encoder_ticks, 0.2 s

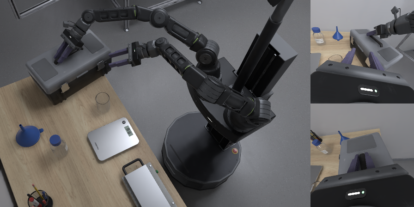R joints 49 46 38 45 -7 46 -51, 739 -543 1099, 78 15 -61, 19 -98 0, 22. L joints -35 65 44 80 58 -61 95, 522 -384 1137, 83 -42 -37, -45 -89 0, 50. Torso joints 586. Camera 890 469 2283, -32 -40 -86, -85 52 8
2606,2575,2476,2562,1973,2576,1466,22,1650,2789,2552,2957,2703,1350,3132,50,586

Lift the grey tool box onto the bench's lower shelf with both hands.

2609,2538,2460,2622,1970,2544,1507,0,1651,2788,2553,2960,2703,1349,3133,50,586
